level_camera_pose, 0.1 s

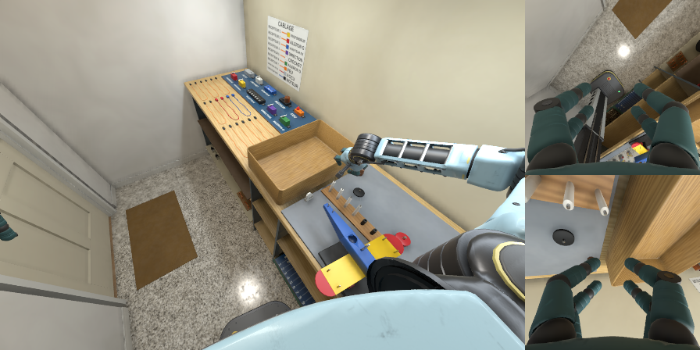R 340 538 500, 22 83 51, -71 -22 67, 31, tips 19 -24 131, 19 24 131, -19 24 131, -19 -24 131. L -441 290 85, 0 100 0, 27 0 96, 56, tips 19 36 131, 19 -36 131, -19 -36 131, -19 36 131. Base. Head -21 50. Camera 704, 0 77 64, 100 0 0
R585635375522583551429478567031t500500500i500500500m500500500r500500500 L390573271500600500527500596056t500500500i500500500m500500500r500500500 B500500500 E500500

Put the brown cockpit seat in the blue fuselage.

R602639385524577559425476562032i500500501 L390573271500600500527500596057t500501500r500501500
